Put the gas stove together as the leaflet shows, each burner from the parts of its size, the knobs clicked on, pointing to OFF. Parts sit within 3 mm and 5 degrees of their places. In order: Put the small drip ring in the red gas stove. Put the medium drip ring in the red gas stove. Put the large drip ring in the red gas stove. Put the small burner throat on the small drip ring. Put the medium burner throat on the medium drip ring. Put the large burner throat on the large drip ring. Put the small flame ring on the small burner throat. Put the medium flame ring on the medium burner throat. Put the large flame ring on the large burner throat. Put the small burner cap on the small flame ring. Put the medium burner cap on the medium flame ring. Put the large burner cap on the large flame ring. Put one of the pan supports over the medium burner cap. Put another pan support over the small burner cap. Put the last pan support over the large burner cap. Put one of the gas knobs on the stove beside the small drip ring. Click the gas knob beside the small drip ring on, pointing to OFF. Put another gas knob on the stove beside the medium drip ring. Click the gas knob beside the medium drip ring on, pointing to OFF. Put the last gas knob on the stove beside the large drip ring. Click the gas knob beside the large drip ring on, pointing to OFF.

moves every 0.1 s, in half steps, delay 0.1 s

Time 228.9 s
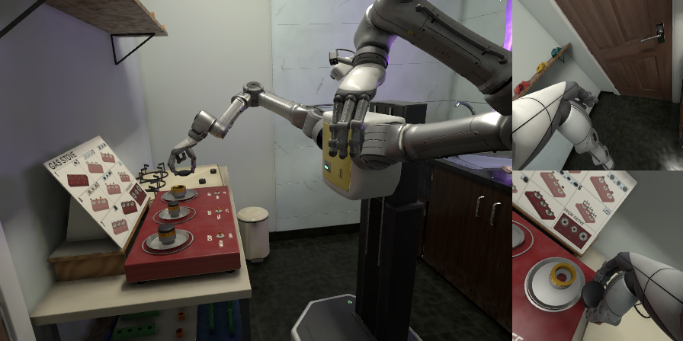C516 R418593566501600501402501478051t513516634i526584635m507584635r489546560e493519640 L542533396500600500553500585104t509510633i525388635m506387635r489387631e625525386

R491510427498486501500t501515498e460506450
R493520450t501515498
R497524472t501515498
R500522490t501515498
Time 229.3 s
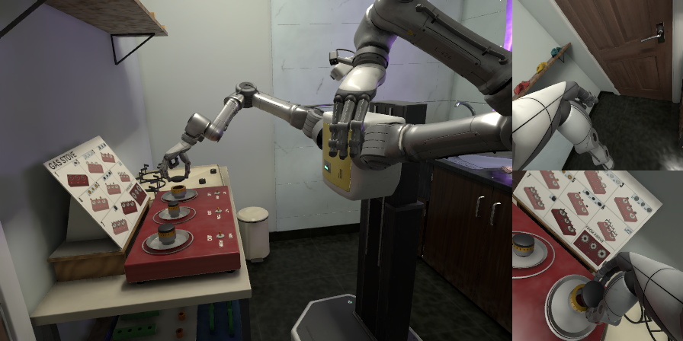C516 R415596552501600501405501470051t513516634i526584635m507584635r489546560e487521632 L542533396500600500553500585104t509510633i525388635m506387635r489387631e625525386

R502512499t501515498
R501504502t501515498
Rt501515498
Rt501515498
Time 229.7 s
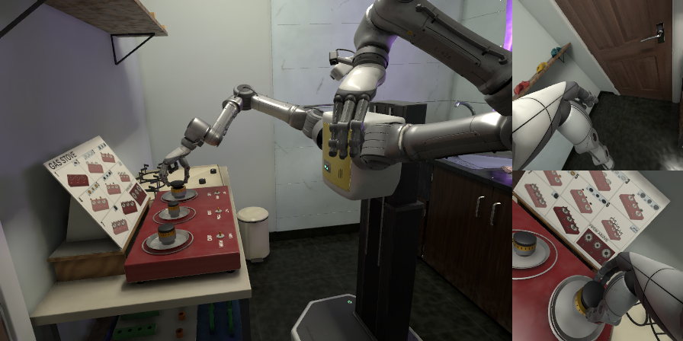C516 R415599551500600500405500470051t513516634i526584635m507584635r489546560e486522632 L542533396500600500553500585104t509510633i525388635m506387635r489387631e625525386

Rt501515498
Rt501515498
Rt501515498
R502496503t501515498
R501496504t501515498
Rt501515498
R502498503t501515498
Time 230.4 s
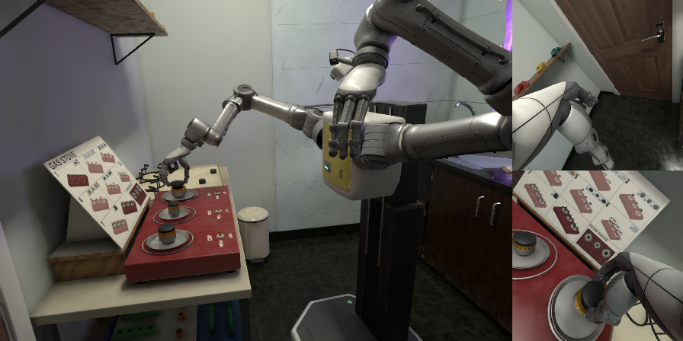C516 R415599552500600500405500470051t513516634i526584635m507584635r489546560e486522632 L542533396500600500553500585104t509510633i525388635m506387635r489387631e625525386

Rt501515498
Rt501515498
R502496503501498502500t501515498
R506498501510498503500t501515498
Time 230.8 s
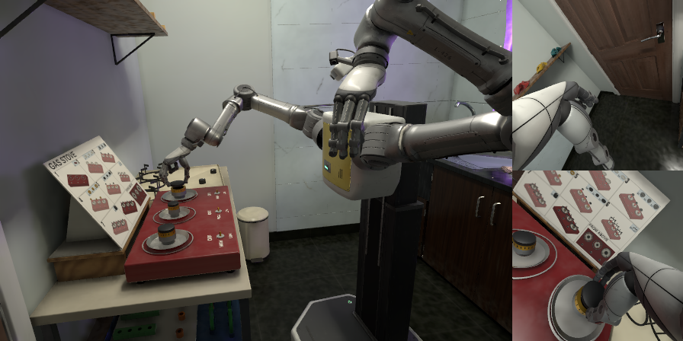C516 R415599552500600500405500470051t513516634i526584635m507584635r489546560e486522632 L542533396500600500553500585104t509510633i525388635m506387635r489387631e625525386

R507502500516500505500t501515498
R508504497516500505500t501515498
R506506498512500503500t501515498
R505504496507500502500t501515498
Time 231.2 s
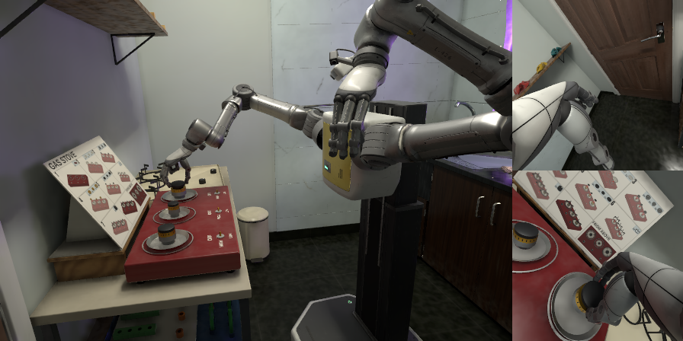C516 R416600552497599511405500470051t513516634i526584635m507584635r489546560e484522629 L542533396500600500553500585104t509510633i525388635m506387635r489387631e625525386

R505502496t501515498
R504502499496500498500t501515498
R502502503489500496500t501515498
R499504508484500495500t501515498
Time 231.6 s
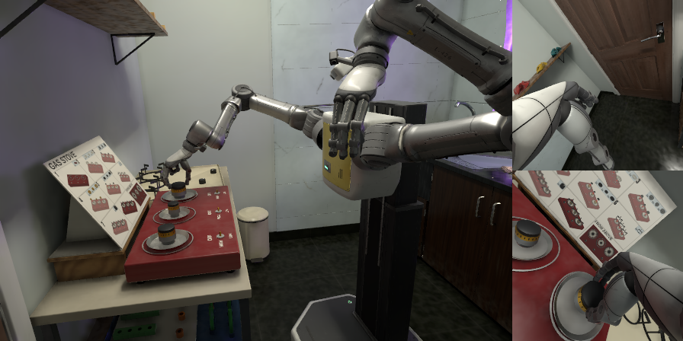C516 R416601551498600507405501470051t513516634i526584635m507584635r489546560e484523629 L542533396500600500553500585104t509510633i525388635m506387635r489387631e625525386

R498504511482500496500t501515498
R499502508t501515498
R502498503494500499500t501515498
Rt501515498
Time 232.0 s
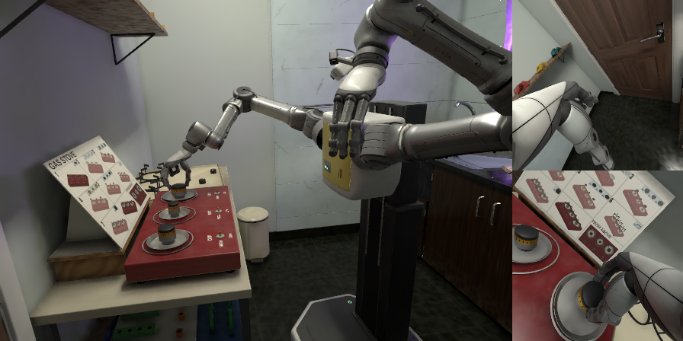C516 R416602552500600500405500470051t513516634i526584635m507584635r489546560e485525633 L542533396500600500553500585104t509510633i525388635m506387635r489387631e625525386

Rt501515498
R501498502t500512499i499494500m500494499
Rt500504500i500498500m500498500
Rt500499500i500501500m500501500
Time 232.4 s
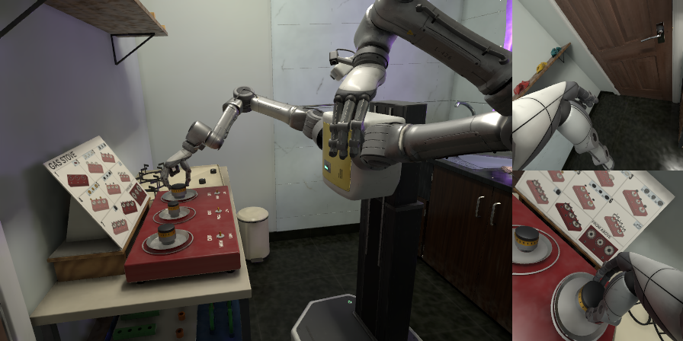C516 R416602552500600500405500470053t513515634i526584636m507585636r489546560e485525633 L542533396500600500553500585104t509510633i525388635m506387635r489387631e625525386

R502496503
Rt500499500i500501500m500501500
R501494502i500501500m500501500
Rt500497500i500503500m500503500
Rt499495500i500507500m500506500r500499503
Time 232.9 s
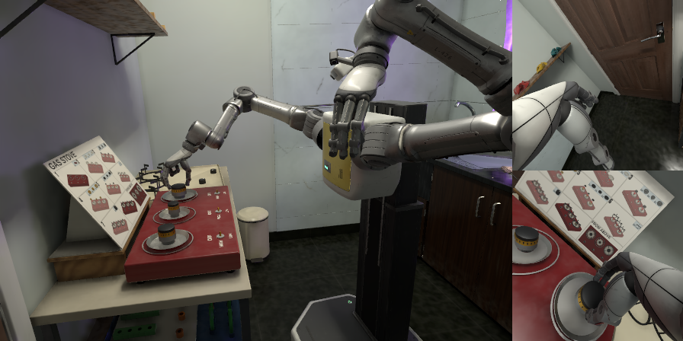C516 R416601552500600500405500470057t513514634i526586636m507587636r489546560e486524633 L542533396500600500553500585104t509510633i525388635m506387635r489387631e625525386

Rt499492500i500509500m500509500r500498506
Rt499494500r500497507
Rr500498507
R502494503t500503500i500498500m499497500r500499506
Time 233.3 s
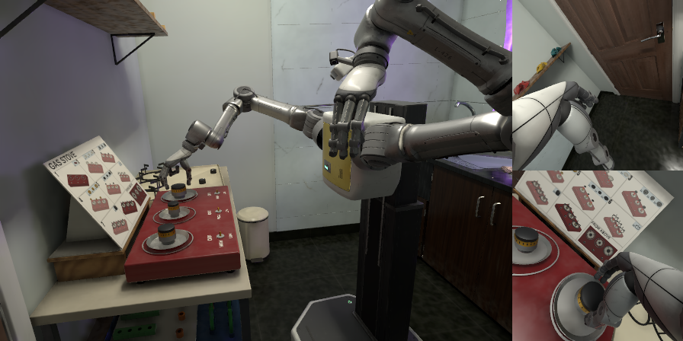C516 R416601552500600500405500470072t511507634i526595636m507595636r489543567e486524633 L542533396500600500553500585104t509510633i525388635m506387635r489387631e625525386

R504478505t501507500i500494500m499493500e505482496
R501462512500502500500t502510500i500491500m500490500
R499466543500510500500t502511500i500490500m500489500
R496482575500518500500t502510500i500489500m500489500
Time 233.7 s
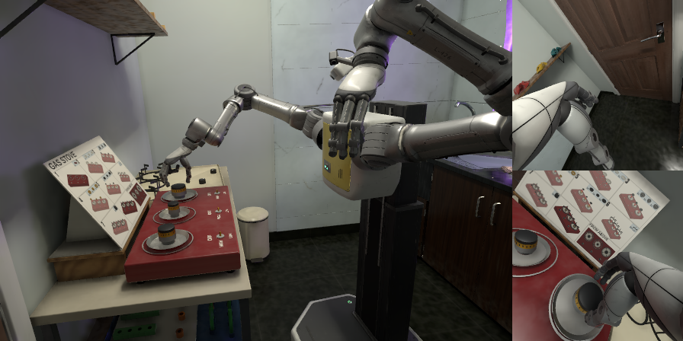C516 R416597553500600500404500471057t513514634i526588636m507587636r489543571e488521635 L542533396500600500553500585104t509510633i525388635m506387635r489387631e625525386

R488500598500526500500t502510500i500489500m500489500
R477510604500534500500t501509500i500489500m500489500e522508533
R461516598500538500500t501509500i500494500m500494500e510508517
R446514589500538500500t500503500i500495500m500496500e498512504
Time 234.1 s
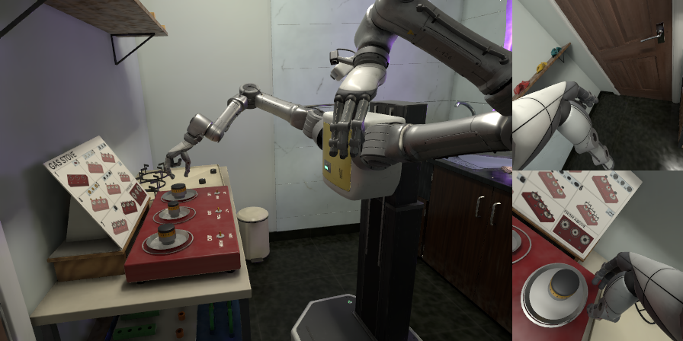C516 R412597573500600500400500491031t515526634i526574636m507573636r489543571e493522642 L542533396500600500553500585104t509510633i525388635m506387635r489387631e625525386

R436514585501538502500t501503500e486516491
R429514579501538502500t500506499i499495499m500495499r500501499e479516481
R424514576501538502500t500501500i500499500m500499500r500501500e470516470
R421514571501538502500t500501500
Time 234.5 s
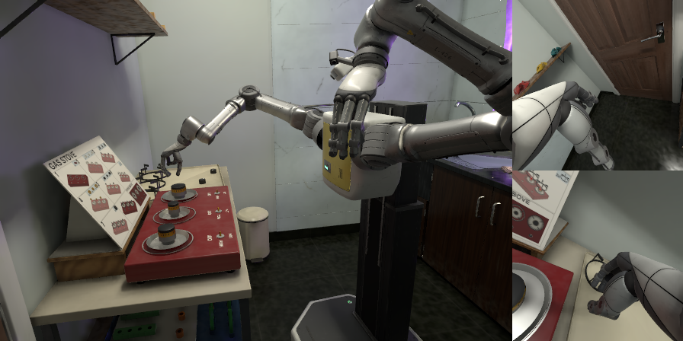C516 R398600589500600499402500517021t515532634i526569635m507569635r489543571e490525640 L542533396500600500553500585104t509510633i525388635m506387635r489387631e625525386

R419514569501538502500t500498500
R420516566501538502500t500499500i500501500m500501500
R425516563501536502500
R433518557501532502500
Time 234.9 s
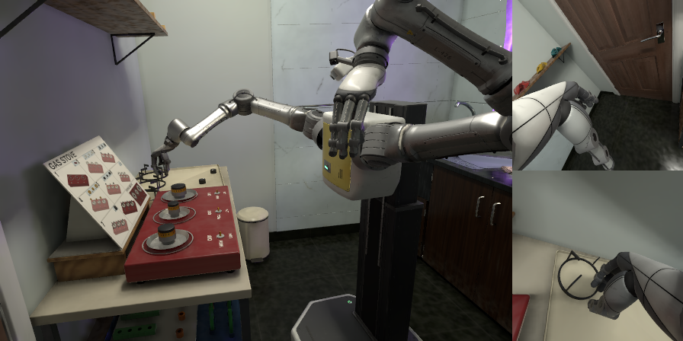C516 R380604605501600499411501546024t515531634i526571636m507571636r489544571e482531631 L542533396500600500553500585104t509510633i525388635m506387635r489387631e625525386

R443518547501524502500
R453518537502516503500e466532448
R467518527e474530462
R479516515e483524473
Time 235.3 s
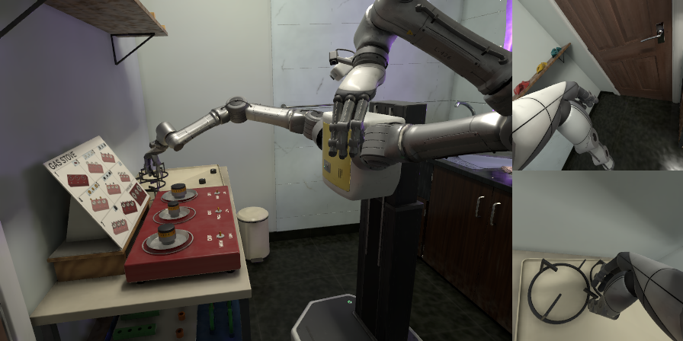C516 R370608613500600500418501557024t515531634i526571636m507571636r489544571e476537622 L542533396500600500553500585104t509510633i525388635m506387635r489387631e625525386

R490514507501500502500e490520483
R497508502e493512488
Re495510494
hold
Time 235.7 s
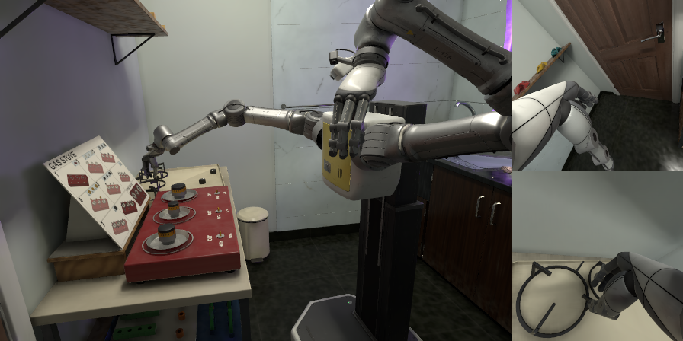C516 R368610615500600500418500557024t515530634i526571636m507571636r489544571e475540621 L542533396500600500553500585104t509510633i525388635m506387635r489387631e625525386

hold
R503498500
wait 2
R503512500
R504526499
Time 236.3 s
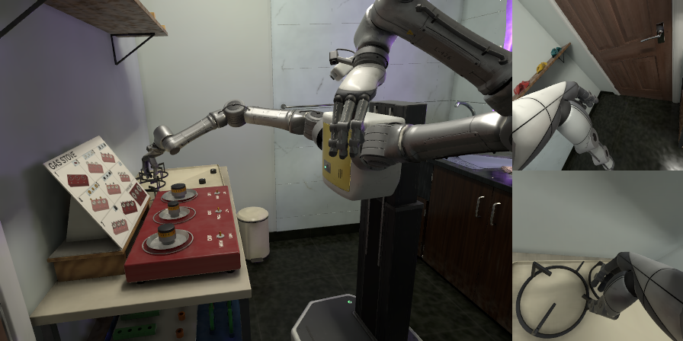C516 R368612614500600500418500557024t515530634i526571636m507571636r489544571e475540621 L542533396500600500553500585104t509510633i525388635m506387635r489387631e625525386

R506532501
R504526502
R503514500
hold
